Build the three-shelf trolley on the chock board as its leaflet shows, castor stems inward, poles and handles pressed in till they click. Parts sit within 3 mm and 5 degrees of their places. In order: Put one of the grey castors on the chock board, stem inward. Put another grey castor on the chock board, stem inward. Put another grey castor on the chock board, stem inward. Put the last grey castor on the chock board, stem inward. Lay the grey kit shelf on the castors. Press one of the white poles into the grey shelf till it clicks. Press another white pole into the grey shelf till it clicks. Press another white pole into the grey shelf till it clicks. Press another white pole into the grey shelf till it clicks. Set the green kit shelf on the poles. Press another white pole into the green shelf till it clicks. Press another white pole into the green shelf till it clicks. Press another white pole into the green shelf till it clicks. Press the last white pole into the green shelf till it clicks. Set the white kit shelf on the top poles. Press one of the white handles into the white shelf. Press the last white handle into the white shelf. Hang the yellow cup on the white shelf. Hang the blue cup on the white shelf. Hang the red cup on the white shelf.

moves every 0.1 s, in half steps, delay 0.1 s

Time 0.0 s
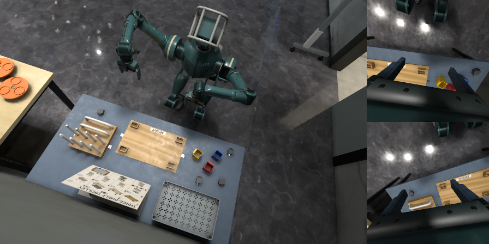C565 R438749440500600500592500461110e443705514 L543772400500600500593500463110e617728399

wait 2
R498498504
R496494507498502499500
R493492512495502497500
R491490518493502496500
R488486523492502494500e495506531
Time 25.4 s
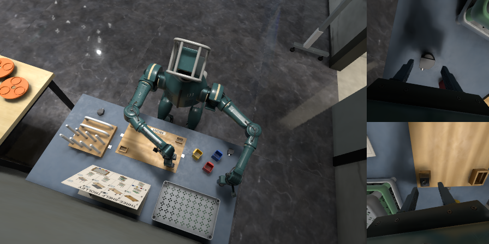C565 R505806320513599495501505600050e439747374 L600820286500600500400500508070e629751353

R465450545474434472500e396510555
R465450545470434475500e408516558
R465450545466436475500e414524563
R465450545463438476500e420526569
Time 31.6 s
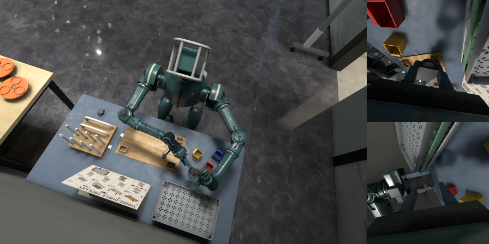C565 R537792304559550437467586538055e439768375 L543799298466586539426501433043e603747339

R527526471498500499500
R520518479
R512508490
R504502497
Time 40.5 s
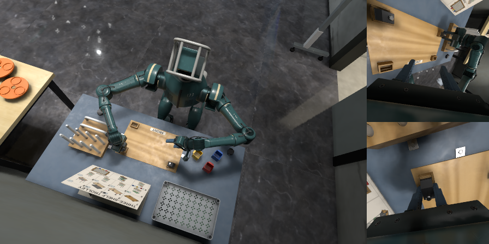C565 R426824341501600499530500595028e399761412 L507779337432570521432429520064e616747344

hold
hold
hold
hold
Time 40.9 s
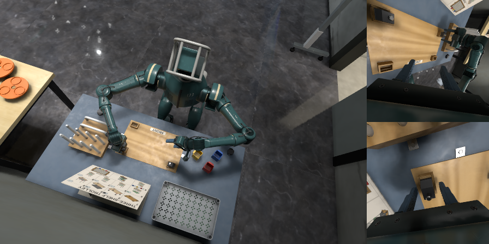C565 R426824341501600499530500595064e399761412 L507779337432570521432429520064e616747344

hold
hold
R500494500
R499480502
R499464502
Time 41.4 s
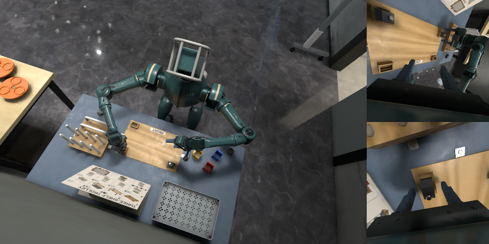C565 R426822341501600499530500595065e399761412 L507779337432570521432429520064e616747344

R498450504500502500500
R491446518500508500500
R477450542499520502500
R463456569499532502500
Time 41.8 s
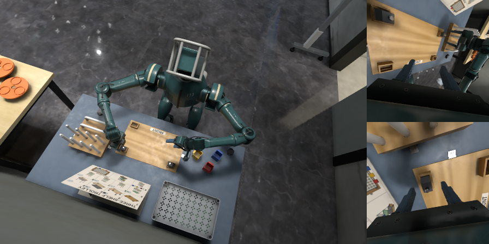C565 R423812345500600499537501593065e397757417 L507779337432570521433429520064e616747344

R452458590501542503500
R445464602502548501500
R441472607500550500500
R435480608500552500500
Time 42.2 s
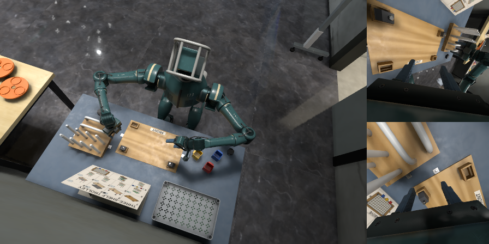C565 R412804367498600498566502575065e392755440 L507779337432570521433429520064e616747344

R434490607501556498500
R428504605501556498500
R424520600501556498500
R420534591501556498500
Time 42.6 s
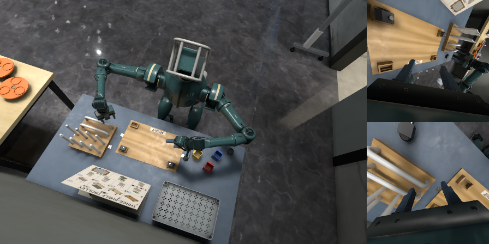C565 R397804389499600498591502542065e394756465 L507779337432570521433429520064e616747344

R417546583501556498500
R419554575503554499500e523506560 Le498500499
R426554567503548499500e518506543
R439548551501540498500e514502530
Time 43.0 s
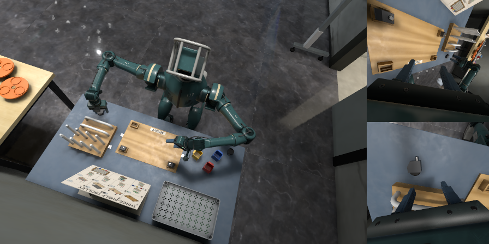C565 R380815405500600500600500503065e399757478 L507779337432570521432429520064e616748344

R455536537500528500500e507498517
R474520520500516500500e502500508
R491508509
hold
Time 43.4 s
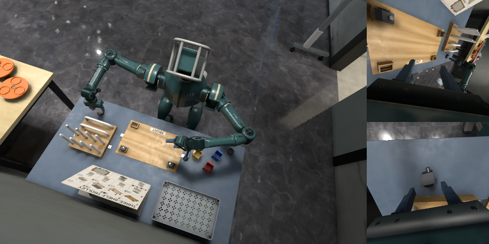C565 R373820411501600500599499489065e400757481 L507779337432570521432429520064e616748344

R500500500
hold
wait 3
R501516498500498500505
R500534496500494500500
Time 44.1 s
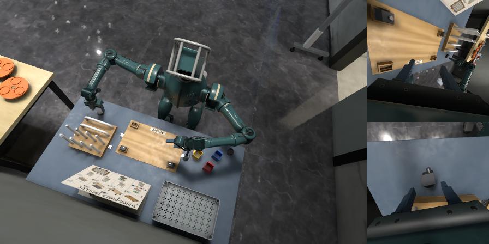C565 R373821411500600500599500489066e400757481 L507779337432570521432429520064e616748344

R499548497
R500554500
R500546500
R500534500
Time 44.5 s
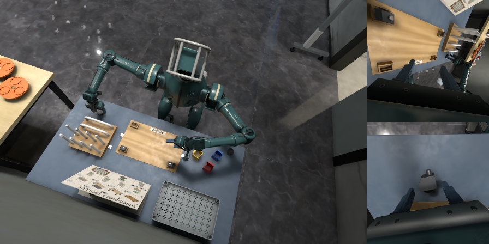C565 R373831411501600500600499491070e399757478 L507779337432570521432429520064e616748344

R500518500
hold
hold
R500500500499500502460
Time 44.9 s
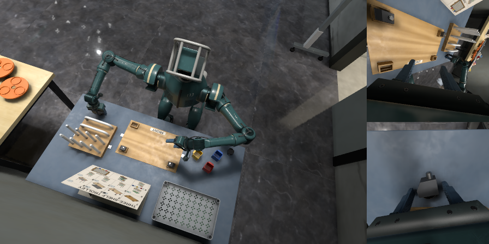C565 R373835411501600500600499491070e399757478 L507779337432570521432429520064e616748344

R500500500499500502460
R500500500500500500460
R500500500501500498460
R500500500500500500460
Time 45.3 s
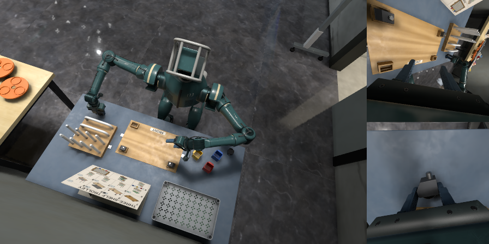C565 R373835411500600500600500491044e399757478 L507779337432570521432429520064e616748344

R500500500500500500490
R500500500500500500490
R500500500500498500490
hold
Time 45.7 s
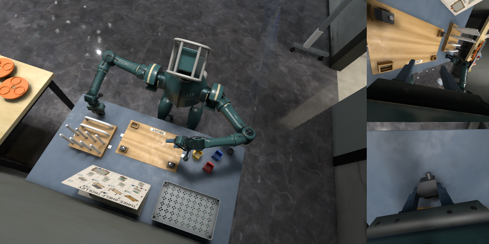C565 R373835411500600500600500492043e399756478 L507779337432570521432429520064e616748344

R500500500500500500500
hold
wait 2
R500484500 L490504510500500500491
R503468499 L478508524501498503500
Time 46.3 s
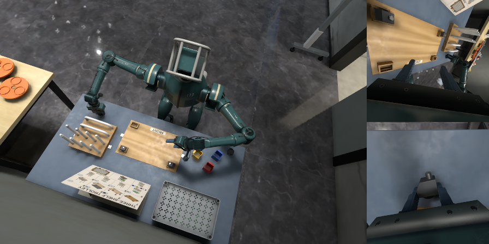C565 R373833411500600500600500492043e399756478 L506780338432570521432429520063e616748344

R509460496501506498500 L460514542503496504500
R521462491500512496500 L445518557504494505500
R548466478499528488500 L433522571505492507500
R575470465500542482500 L426526576504490509500
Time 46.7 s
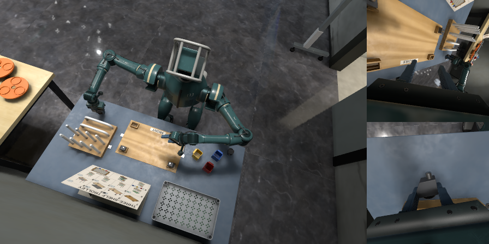C565 R379825408504600499598496481043e399756479 L495784349429567520434426515055e608747341

R596474456503552477500 L421528576506490510500
R605476452504560475500 L422530574507490508500e413470481
R610476450508562472500 L428532563505492507500
R611476448511562472500 L433532548
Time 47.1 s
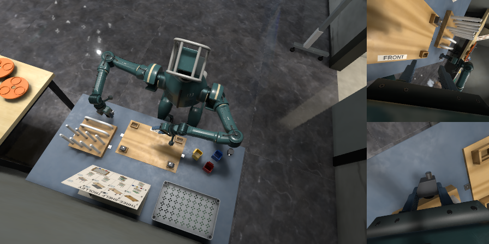C565 R400820398520598497579482442043e397756474 L478790365424562517438422508055e591742337

R614478447515562472500 L449530527503498504500
R611476448515560472500 L469522511
R613476449518560471500 L486510501
R611476448522560471500
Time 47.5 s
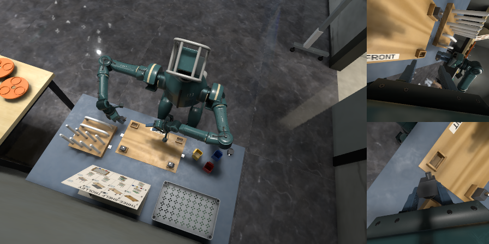C565 R425815387538592496541479412043e394757464 L470795369423561517439421507055e582746335

R612478447525558470500e489500435 Le499500502
R611478448527556471500e490496434
R601478452526550473500
R588482458525544475500 L500502500
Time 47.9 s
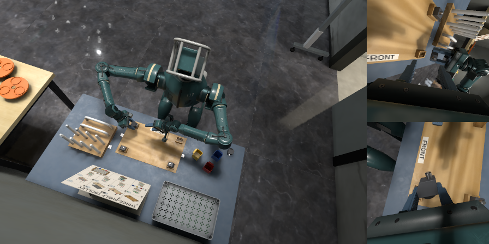C565 R448810376554584494499494400043e392757449 L470795368423561517439421507055e581746335

R564486469519532481500
R543490480511520488500
R521496491506510494500
hold
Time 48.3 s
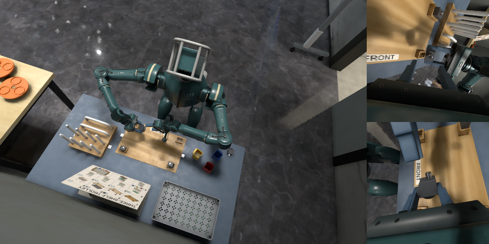C565 R458808371561579493482505402043e392757443 L470795368423561517439421507055e581746335

R498500499
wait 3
R500500500
hold
hold
L485510499e482500500
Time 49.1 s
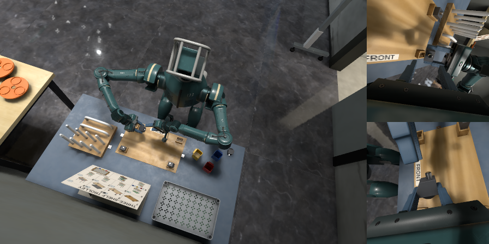C565 R458808371561579493482505402043e392757443 L470795368423561517439421507055e581746335

L467520498
L456528502
L454532505
L462528507
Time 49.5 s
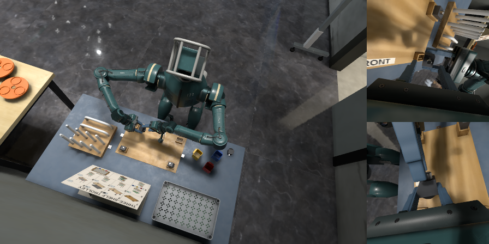C565 R458808371561579493482505402043e392757442 L462801369423561517439421507055e572750335

L472520506
L485510503e480502503
Le493496501
hold
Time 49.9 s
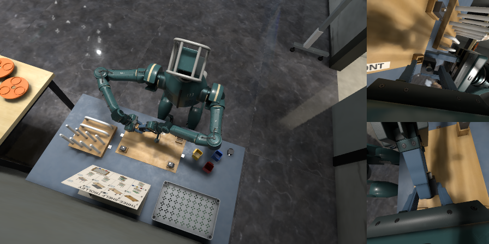C565 R458808371561579493482505402043e392757442 L458804370423561517439421507055e568752335

hold
hold
hold
L500500500501500498460
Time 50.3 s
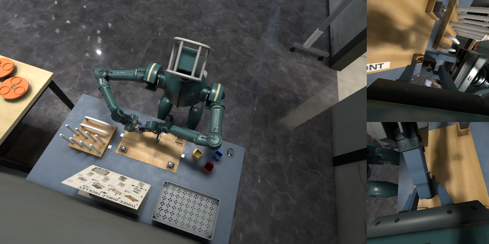C565 R458808371561579493482505402043e392757442 L458804370423561517439421507055e568752335

L500500500501500498460
L500500500500500500460
L500500500500500500460
hold
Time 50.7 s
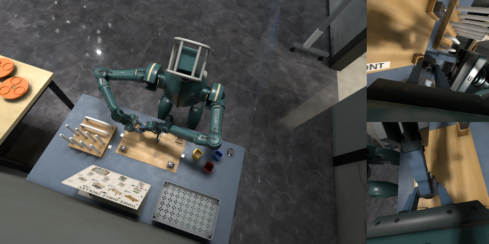C565 R458808371561579493482505402043e392757442 L458804369423562517438421507028e568752335

hold
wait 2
R500500500500500500521
hold
hold
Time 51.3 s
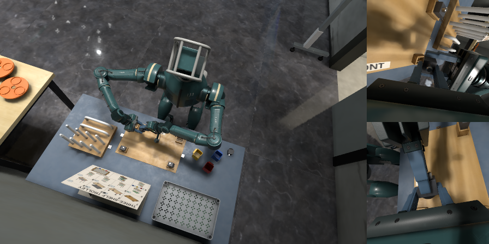C565 R458808371561579493482505402054e392757442 L458804369423562517438421507027e568751335

hold
hold
hold
R496494500
R486482501
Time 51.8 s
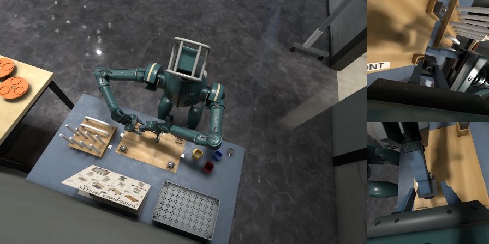C565 R458807371561579493482505402064e392757443 L458804369423562517439421507027e568751335

R476468503 L507506499
R471458503498498499500 L516520500
R479462498493494501500 L529528497494504499500
R495476488486486501500 L541526495487510495500
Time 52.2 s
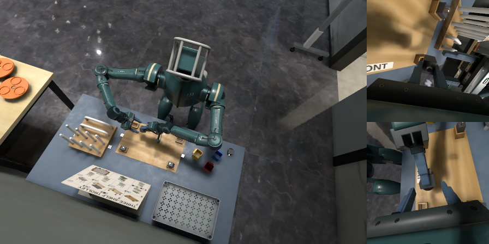C565 R453800371561579492484503401064e392755446 L461807369424562517438422509027e571754335

R518488478477474501500 L556518493474520489500e524450502
R538496466465462502500 L569508489461532484500e519406510
R551500459456454502500e504500450 L579498488452542479500e519388519
R557500453449450502500 L586492487450550475500e524402524
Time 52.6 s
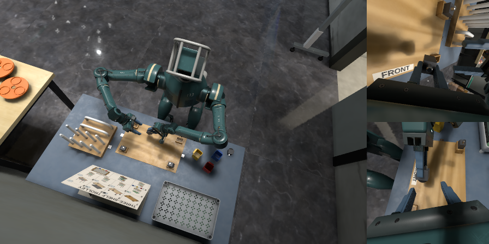C565 R460798365563577490510478403064e392756438 L476809367434574515436435542027e576738336

R560502451446448503500 L588490488452556472500e529428522
R560504451447448506500 L586490487454558471500
R560504451446450508500 L586488487459560471500
R562504451446450508500 L586488487463564471500
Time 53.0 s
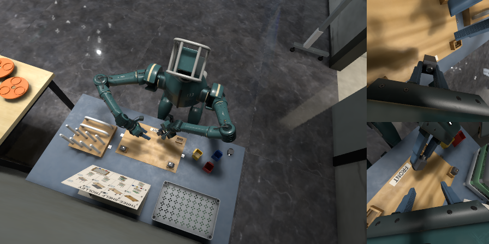C565 R473799354565575484546445430064e394758425 L494807365457590510453468583027e583726341

R560504455447452506500 L586486487467566469500
R554504458452458506500 L586486487471566469500
R543502466460466506500 L584486486477566467500
R531502476473476504500 L582490487481566467500e517482511
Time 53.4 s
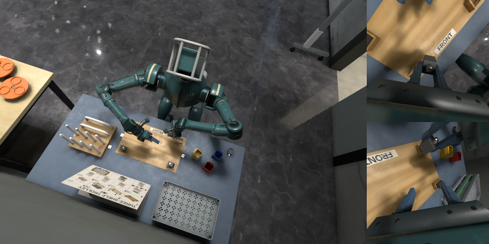C565 R484800345567571480565430471064e399761413 L513804362482598504495495600027e590723343

R516502486485488503500 L569496489486558472500
R506500494 L552504491492544477500
L532516495495526484500
L514526499498512492500
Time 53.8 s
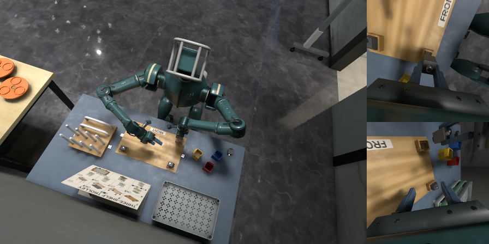C565 R487800343567571479568430479064e400762411 L524805360499600500527500596027e592721344

L504526500
hold
hold
hold
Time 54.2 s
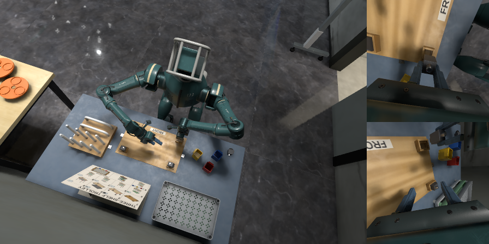C565 R487800343567571479568430479064e400762411 L525808360500600500529500596027e591723343

hold
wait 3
L501500498510500503500
L501502498518500505500
L501518498520498506500
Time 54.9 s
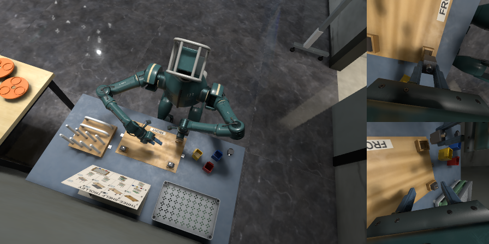C565 R487800343567571479568430479064e400762411 L525808360498600507529494596027e593725342

L500532500516498504500
L500542500510500503500
L500544500
L500538500e488512493
